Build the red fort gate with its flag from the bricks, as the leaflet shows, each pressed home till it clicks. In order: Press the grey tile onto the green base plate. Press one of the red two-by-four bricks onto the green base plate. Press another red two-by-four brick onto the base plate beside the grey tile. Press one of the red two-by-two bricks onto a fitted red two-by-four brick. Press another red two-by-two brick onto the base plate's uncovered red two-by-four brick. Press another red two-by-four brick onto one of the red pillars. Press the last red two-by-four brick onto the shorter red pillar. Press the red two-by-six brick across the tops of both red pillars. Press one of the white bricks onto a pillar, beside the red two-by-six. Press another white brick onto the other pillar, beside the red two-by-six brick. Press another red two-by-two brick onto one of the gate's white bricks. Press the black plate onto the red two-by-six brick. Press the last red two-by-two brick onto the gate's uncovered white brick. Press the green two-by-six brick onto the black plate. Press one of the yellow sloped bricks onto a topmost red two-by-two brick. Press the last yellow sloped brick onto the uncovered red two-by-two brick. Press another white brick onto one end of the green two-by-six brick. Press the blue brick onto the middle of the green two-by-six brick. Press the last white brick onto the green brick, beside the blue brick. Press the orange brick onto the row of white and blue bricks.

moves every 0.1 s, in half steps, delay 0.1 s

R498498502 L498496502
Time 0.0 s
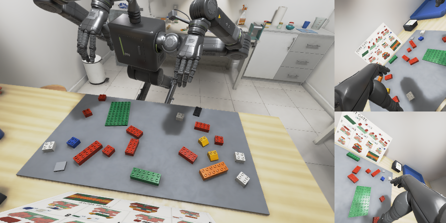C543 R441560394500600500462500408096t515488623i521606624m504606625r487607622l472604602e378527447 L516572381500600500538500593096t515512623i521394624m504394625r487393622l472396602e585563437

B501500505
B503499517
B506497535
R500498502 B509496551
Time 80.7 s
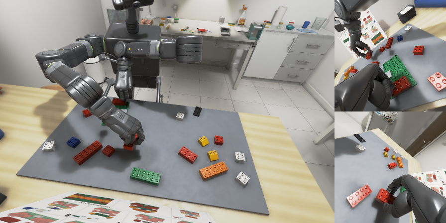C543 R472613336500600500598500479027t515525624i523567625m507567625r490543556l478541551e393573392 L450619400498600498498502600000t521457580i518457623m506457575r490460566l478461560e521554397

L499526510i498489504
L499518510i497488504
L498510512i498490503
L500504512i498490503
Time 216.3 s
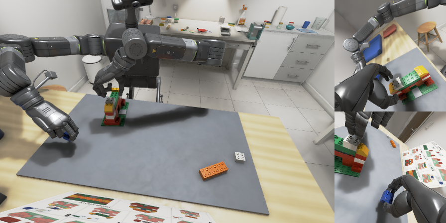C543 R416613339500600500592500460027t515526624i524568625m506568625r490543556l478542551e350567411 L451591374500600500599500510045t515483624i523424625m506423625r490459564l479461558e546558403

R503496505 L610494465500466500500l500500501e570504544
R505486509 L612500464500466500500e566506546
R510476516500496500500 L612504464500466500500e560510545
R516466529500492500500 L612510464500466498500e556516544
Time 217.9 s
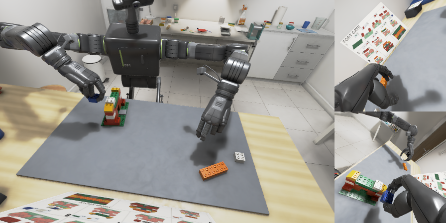C543 R435591369500600500599500487027t515526624i524568625m506568625r490543556l478542551e350557414 L540605341500600501549500587045t515483624i524424625m506423625r490459566l479461559e582570433

R533500555500484498500e506492499 L608530465500466500500e499508496
R531510553502486498500 L602530466498468500500e497510492
R525512548500488500500 L589528468498470498500e494510487
R517516535500492500500 L566526477500478498500e492508485
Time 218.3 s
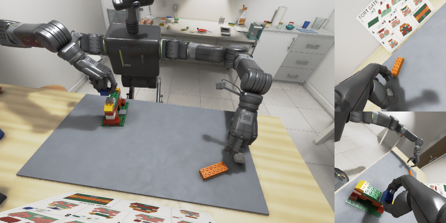C543 R442591379500600500600500498027t515526624i524568625m506568625r490543556l478542551e351555414 L562612333499600500528500596045t515483624i524424625m506423625r490459566l479461559e582572433

R511510524500494500500 L540520486500486498500
L519512495
R501502506 L504504499498498500500
R498498502500500498500
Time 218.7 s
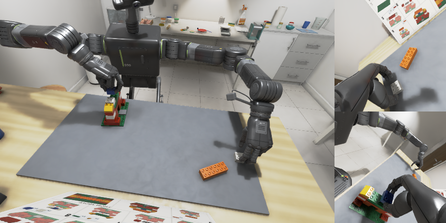C543 R445594384500600500600500503027t515526624i524568625m506568625r490543556l478542551e352555414 L573617330500600501516499599045t515483624i524424625m506423625r490459566l479461559e581574431

hold
R498498502
hold
hold
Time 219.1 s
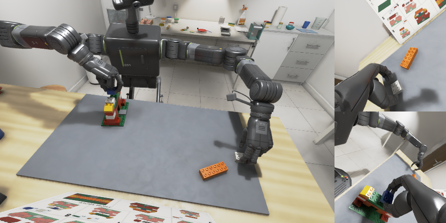C543 R446594384501600500600499503027t515526624i524568625m506568625r490543556l478542551e352555414 L573617329500600500516500599045t515483624i524424625m506423625r490459566l479461559e581574431

R496498501 L496494501
hold
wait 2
R497502504500502500500 L496508501
R497508504 L496518501500498498500
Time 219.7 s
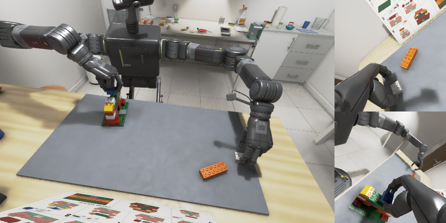C543 R445594384501600500600499503027t515526624i524568625m506568625r490543556l478542551e351556414 L572617329500600500516500599045t515483624i524424625m506423625r490459566l479461559e581574431

R498516502500502500500 L498526502
R496522499 L498524502t500497500i500503500m500502500
R497522495 L498518502t500492500i500505500m500508500
R499518494 L497512504t500495500i500505500m500509500
